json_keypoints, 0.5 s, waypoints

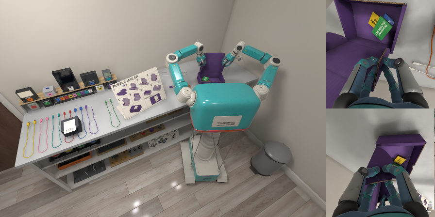R 540 -176 186, 23 32 -92, -62 78 12, 9, tips 0 -11 124, 15 0 124, 0 12 123, -10 0 124. L 545 37 185, 19 -34 -92, -73 58 -37, 13, tips 0 14 124, 11 0 124, 0 -13 124, -11 0 124. Base. Camera -757 461 973, 68 -2 -73, -4 -100 0
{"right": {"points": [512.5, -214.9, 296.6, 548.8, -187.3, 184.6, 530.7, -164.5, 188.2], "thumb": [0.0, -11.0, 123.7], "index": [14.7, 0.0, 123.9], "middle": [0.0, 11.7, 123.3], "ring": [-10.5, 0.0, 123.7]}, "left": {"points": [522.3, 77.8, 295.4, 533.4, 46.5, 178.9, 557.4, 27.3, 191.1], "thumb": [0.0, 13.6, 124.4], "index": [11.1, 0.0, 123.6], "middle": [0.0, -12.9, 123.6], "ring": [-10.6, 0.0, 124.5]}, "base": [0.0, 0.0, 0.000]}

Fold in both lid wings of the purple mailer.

{"right": {"points": [507.3, -211.6, 294.5, 542.6, -179.9, 183.8, 530.2, -164.4, 186.1], "thumb": [0.0, -9.1, 121.7], "index": [12.6, 0.0, 121.3], "middle": [0.0, 1.9, 121.2], "ring": [-4.9, 0.0, 121.3]}, "left": {"points": [516.9, 74.4, 293.8, 534.3, 39.1, 180.0, 548.7, 27.5, 187.5], "thumb": [0.0, 0.8, 117.4], "index": [-6.9, 0.0, 113.9], "middle": [0.0, 5.0, 114.2], "ring": [9.5, 0.0, 113.3]}}
